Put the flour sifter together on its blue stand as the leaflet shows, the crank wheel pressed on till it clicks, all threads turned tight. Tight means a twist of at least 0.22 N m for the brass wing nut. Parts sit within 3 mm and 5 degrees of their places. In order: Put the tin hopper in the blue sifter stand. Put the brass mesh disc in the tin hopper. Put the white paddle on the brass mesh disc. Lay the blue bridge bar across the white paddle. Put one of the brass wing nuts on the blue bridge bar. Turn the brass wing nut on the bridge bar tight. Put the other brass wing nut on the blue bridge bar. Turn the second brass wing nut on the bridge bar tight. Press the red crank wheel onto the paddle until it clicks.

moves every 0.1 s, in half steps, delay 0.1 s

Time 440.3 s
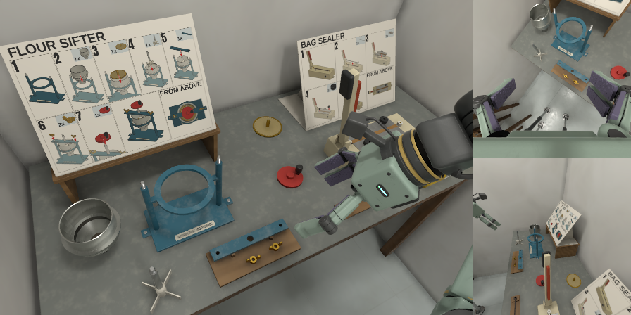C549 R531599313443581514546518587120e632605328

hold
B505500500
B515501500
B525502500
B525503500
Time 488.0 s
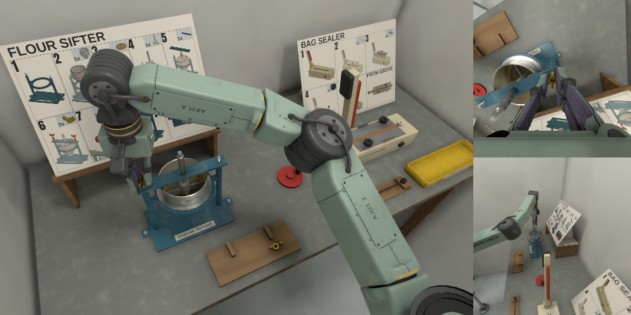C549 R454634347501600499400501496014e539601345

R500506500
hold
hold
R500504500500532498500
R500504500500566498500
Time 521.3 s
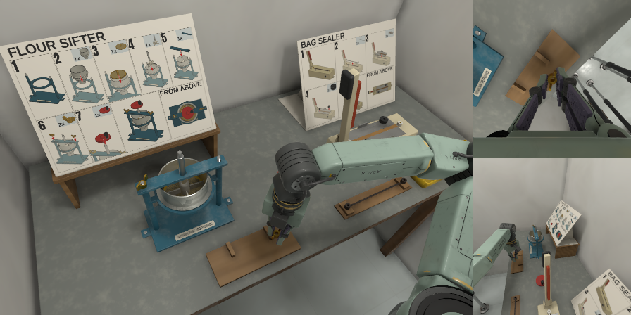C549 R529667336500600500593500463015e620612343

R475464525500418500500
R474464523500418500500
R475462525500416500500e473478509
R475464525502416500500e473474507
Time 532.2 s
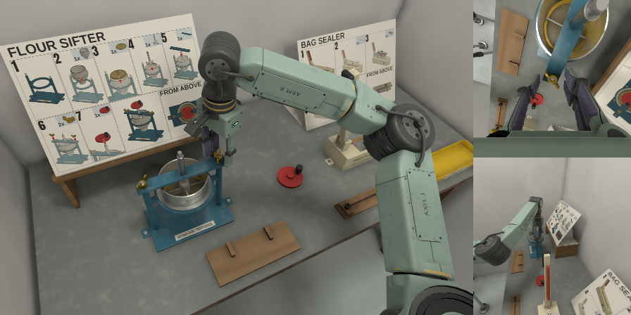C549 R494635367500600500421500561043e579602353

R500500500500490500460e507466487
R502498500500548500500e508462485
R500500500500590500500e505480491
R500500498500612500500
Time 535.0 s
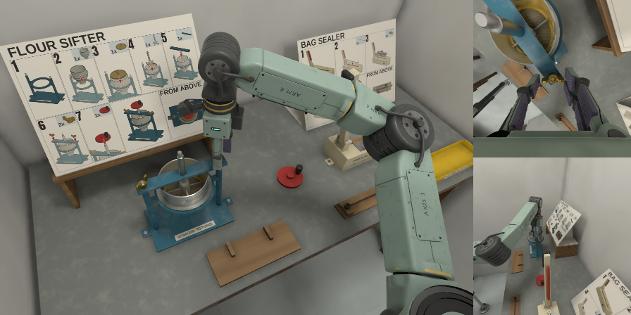C549 R494635367500600500504500600045e579603353

R500500502500376500500e502494498
R500500502500380500460
R500500500500400500460
R498500500498426500460e498502500
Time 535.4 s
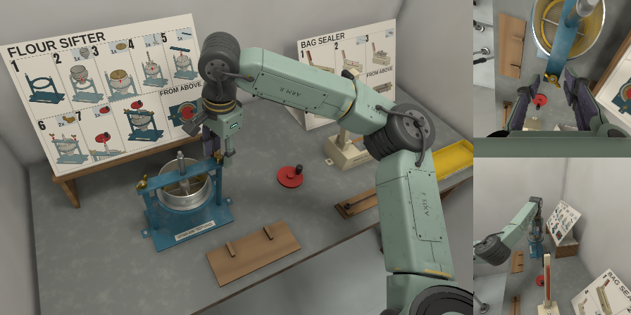C549 R495635367500600500427500568042e579602353

R498500500500458500461
R500498500
R500500500500498500500
hold
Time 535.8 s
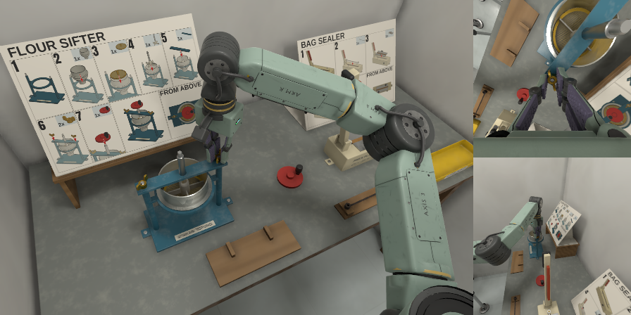C549 R494635367500600500412500547015e579602353

hold
hold
R502502500500532500500
R502502500500566500500
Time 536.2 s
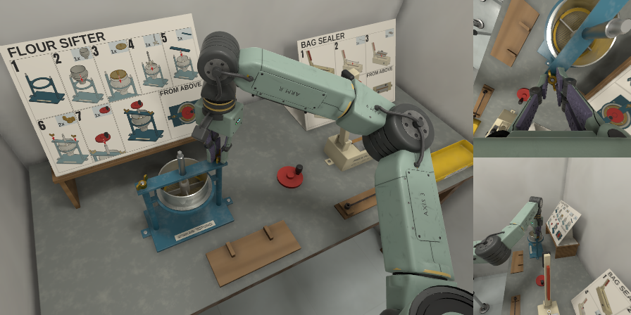C549 R494635367500600500412500548014e579602353

R502502500500596500500
R502502500500612500500
R502502498500624500500
R502502498500626500500
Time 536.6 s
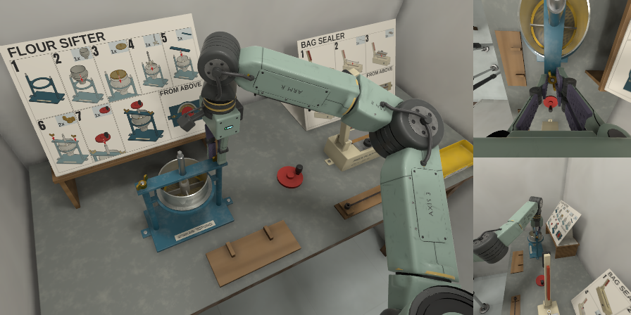C549 R494635367500600500465500594014e580598351

R502502498500624498500e503478490
R502502498500624498500e501484492
R502502498500622498500e500498498
R502502498500626498500e500496498
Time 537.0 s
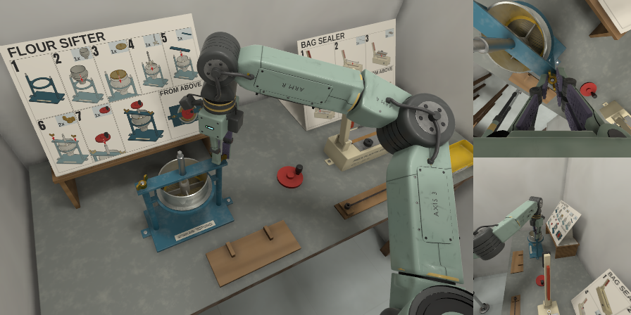C549 R494635367500600500550500587014e581593349

R502502498500626500500e500504502
R502502498500624500500e500500500
R502502498498624498500e496508504
R500502498498622498500e498498500
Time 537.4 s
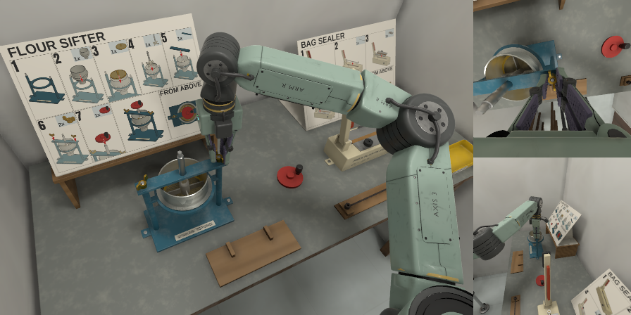C549 R494635367500600501599500515014e581593349

R500502498498606500500e502496498
R500502498500580500530e498508504
R502502498500522500500
R500500498498466500500
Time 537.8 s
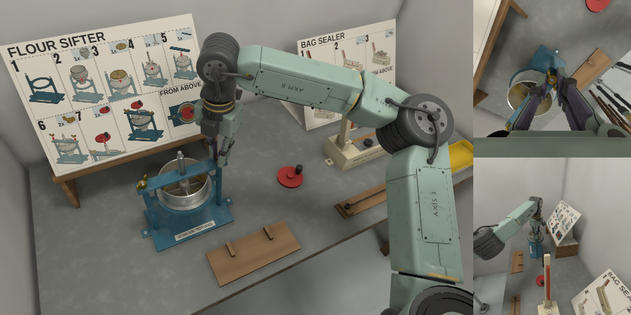C549 R494636367500600501587500452018e581593349

R502498500498418500500
R500500500500390500500
R500502498500380500500
R500500498500378500500
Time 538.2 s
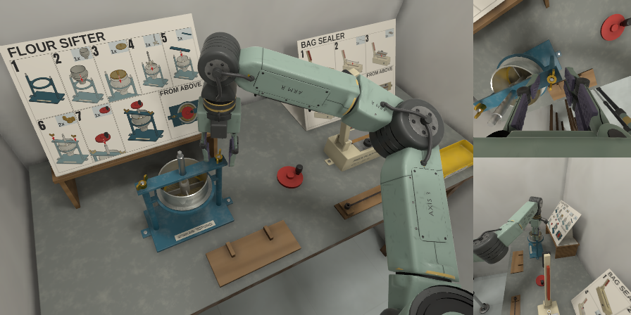C549 R494636367500600500599500511045e580598351

R502500500500376500500e495516507
R502500502500376500500e498508502
R502500502500376500500e500500500
R500500500500376500500e500496498
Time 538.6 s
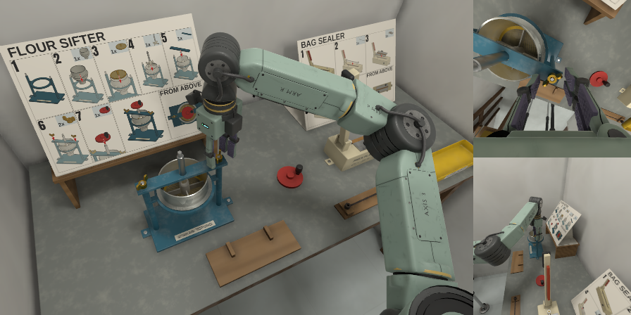C549 R494635367500600500554500584045e579602353

R500500500500378500500
R500500502500378500500e500498500
R500500502500378500500
R500500502500380500460e498504502
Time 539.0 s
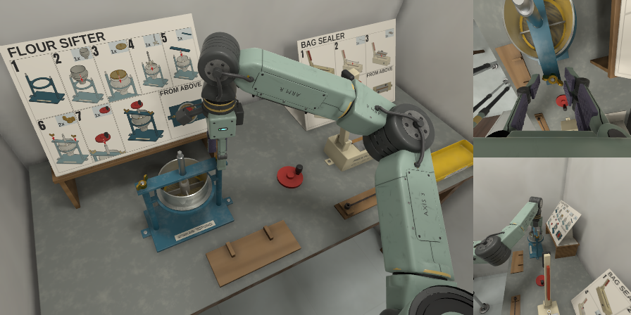C549 R494635367500600500470500595045e579602353

R498502500500398500460e502492496
R498500502500428500460
R502498500500490500463
R502500500500546500500
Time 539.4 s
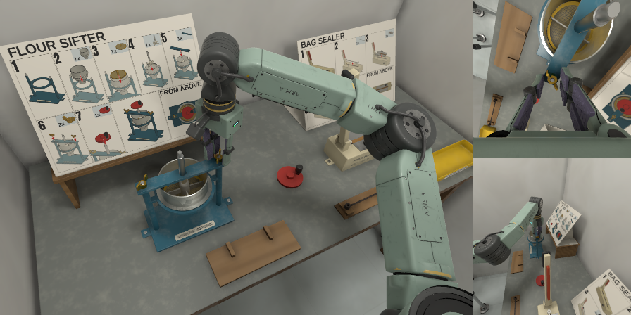C549 R494635367500600500420500559025e579602353

R502500498500592500500
R500500496500614500500e507478491
R500500496500622500500
R500500496500626500500
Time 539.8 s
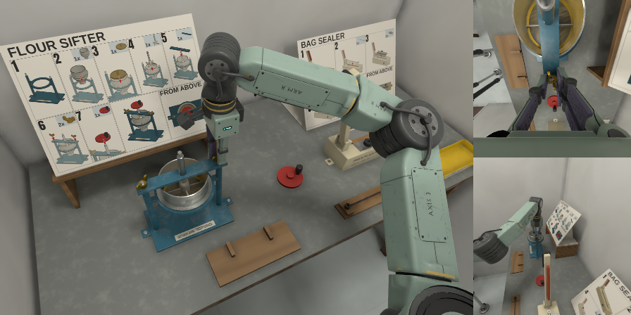C549 R494636367500600500472500596016e580598351

R500500496500626500500
R500500498500626500500e503480490
R500500498500624500500e498504502
R498500498500626500500e498502500
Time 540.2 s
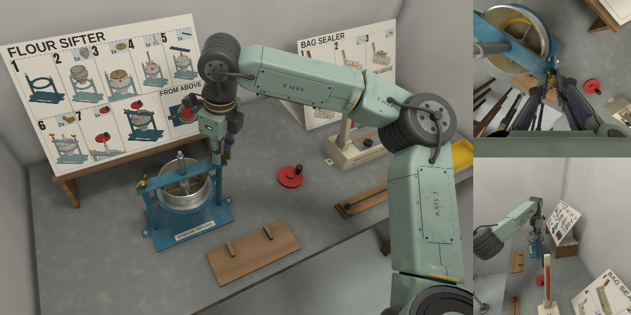C549 R494636367500600500558500581015e581592349

R498500498500622500500e496504502
R498500498500624500500e498498498
R498500500500622500500e498504502
R498500500500622500500e498496498
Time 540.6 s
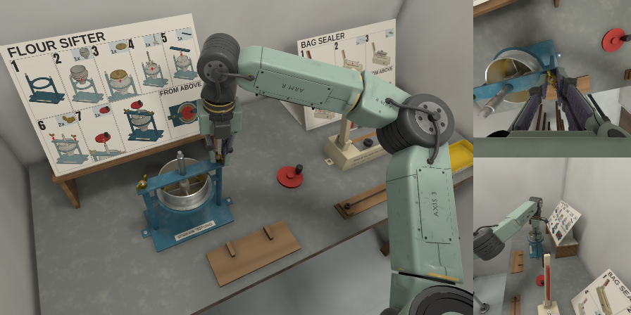C549 R494636367500600500600500507015e581593349

R500500500500608500500e498494498
R500500500500586500500e498504502
R500500500500550500500
hold
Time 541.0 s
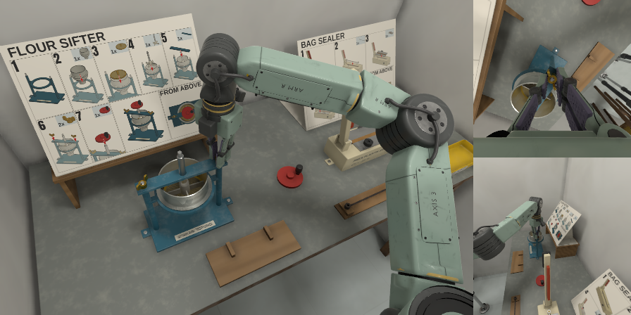C549 R494636367500600500581500441015e581593349

hold
hold
R502500500500472500529
R502500500500442500500
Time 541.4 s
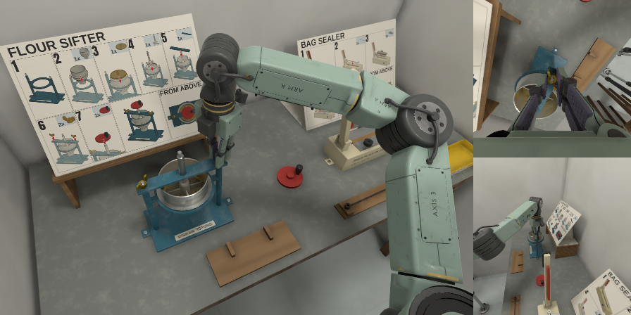C549 R494636367500600500580500439015e581594349

R502500500500412500500
R500500500500390500500
R500500500500378500500e490538517
R500500500500376500500
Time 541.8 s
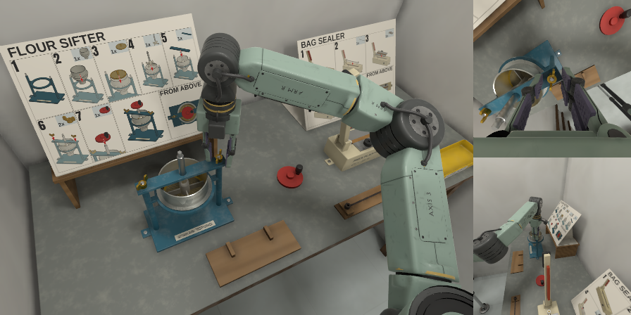C549 R494636367500600500600500502038e580598351

R502500500500376500500e496512504
R502500500500378500500
R502500500500376500500e498506502
R500500500500378500500e500494498
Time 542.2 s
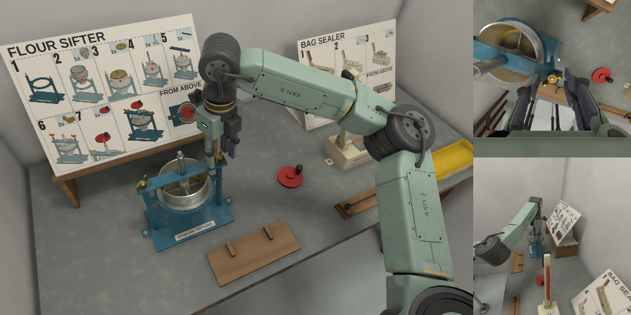C549 R494636366500600500561500579045e579603353

R500502502502376500500
R500500502500378500500e502492498
R500500502500378500500
R500498502500382500460e498504502
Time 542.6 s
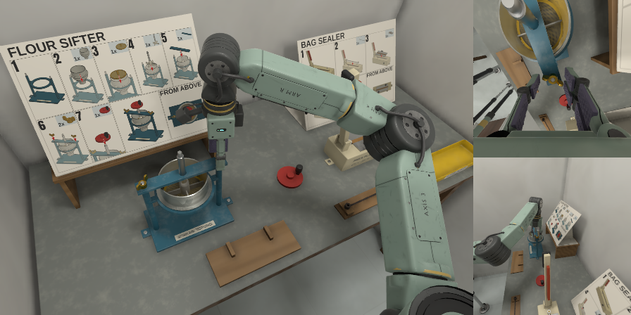C549 R494636367500600500477500597045e579602353

R500500500500400500460e500496498
R500500500500428500460e502488496
R500500500500488500460
R500500500500548500500
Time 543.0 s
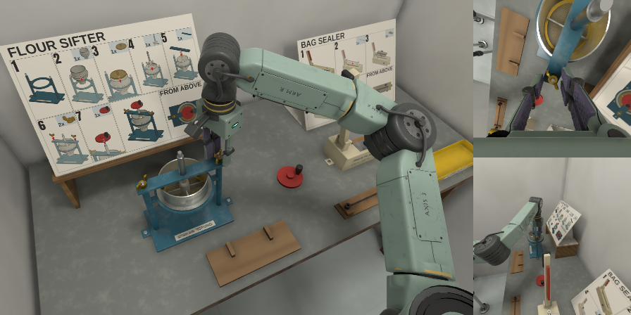C549 R494636367500600500425500566028e580602353

R500500500500592500500
R502500496500614500500e505480491
R500500496500622500500
R500500496500622500500
